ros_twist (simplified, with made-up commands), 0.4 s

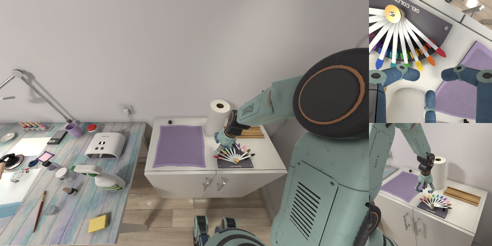R 413 35 79, 7 9 -99, 2 100 9, 40, tips 0 -28 133, 24 14 132, -24 14 133. Base. Camera 52 215 697, 65 4 -76, 6 -100 0

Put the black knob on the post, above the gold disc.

twist: {linear: {x: 0.141, y: 0.216, z: -0.010}, angular: {x: -0.10, y: -0.07, z: 0.47}}
gripper: {position: 0.040}
thumb: {thumb_x: 0.000, thumb_y: 0.000, thumb_z: 0.000}
index: {index_x: 0.000, index_y: 0.000, index_z: 0.000}
middle: {middle_x: 0.000, middle_y: 0.000, middle_z: 0.000}
cmd_vel: {linear: {x: 0.000, y: 0.000}, angular: {z: 0.000}}
